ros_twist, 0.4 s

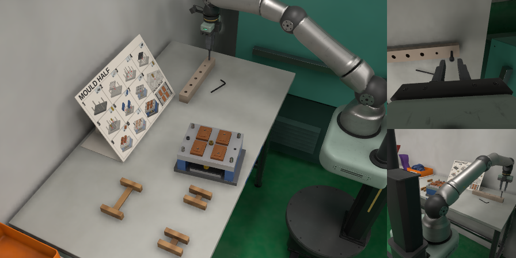R 731 -125 986, 0 0 -100, 1 -100 0, 27. Base. Camera 140 1263 1991, 30 -63 -72, -90 -43 0

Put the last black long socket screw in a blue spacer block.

twist: {linear: {x: 0.002, y: -0.001, z: -0.016}, angular: {x: 0.00, y: 0.00, z: 0.03}}
gripper: {position: 0.027}
cmd_vel: {linear: {x: 0.000, y: 0.000}, angular: {z: 0.000}}
